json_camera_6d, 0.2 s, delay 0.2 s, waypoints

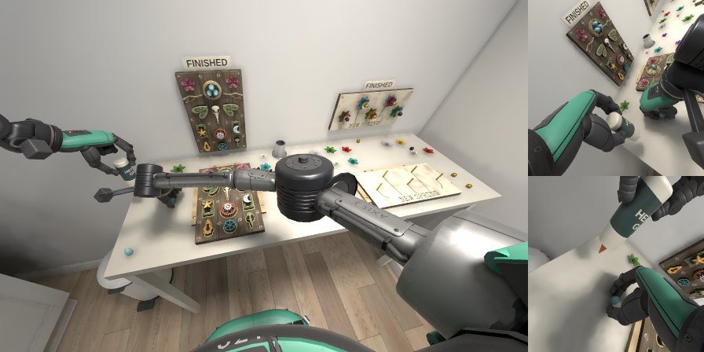R -309 82 587, -2 70 71, -38 -67 64, 23, tips 15 28 125, 23 66 126, 6 66 125, -10 41 66, -21 39 59. L -392 -28 487, 4 62 78, -48 70 -53, 28, tips 15 -25 124, 24 -68 125, 6 -68 125, -10 -43 55, -22 -42 51. Base. Head -12 42. Camera 498, 1 -69 -72
{"right": {"position": [-0.309, 0.082, 0.587], "rotation": [-0.926, 0.256, -0.277, -0.377, -0.667, 0.643], "gripper": 0.023, "thumb": [0.015, 0.028, 0.125], "index": [0.023, 0.066, 0.126], "middle": [0.006, 0.066, 0.125], "ring": [-0.010, 0.041, 0.066], "little": [-0.021, 0.039, 0.059]}, "left": {"position": [-0.392, -0.028, 0.487], "rotation": [0.878, 0.353, -0.324, -0.477, 0.701, -0.529], "gripper": 0.028, "thumb": [0.015, -0.025, 0.124], "index": [0.024, -0.068, 0.125], "middle": [0.006, -0.068, 0.125], "ring": [-0.010, -0.043, 0.055], "little": [-0.022, -0.042, 0.051]}, "base": [0.000, 0.000, 0.000], "head": [-0.210, 0.736]}

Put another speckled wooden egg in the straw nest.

{"right": {"position": [-0.309, 0.079, 0.583], "rotation": [-0.928, 0.254, -0.272, -0.372, -0.663, 0.649], "gripper": 0.013, "thumb": [0.015, 0.034, 0.125], "index": [0.023, 0.060, 0.126], "middle": [0.006, 0.061, 0.125], "ring": [-0.010, 0.041, 0.066], "little": [-0.021, 0.039, 0.059]}, "left": {"position": [-0.391, -0.028, 0.487], "rotation": [0.878, 0.353, -0.324, -0.477, 0.701, -0.530], "gripper": 0.013, "thumb": [0.015, -0.034, 0.122], "index": [0.022, -0.063, 0.124], "middle": [0.006, -0.065, 0.124], "ring": [-0.010, -0.043, 0.055], "little": [-0.021, -0.041, 0.052]}, "base": [0.000, 0.000, 0.000], "head": [-0.210, 0.734]}
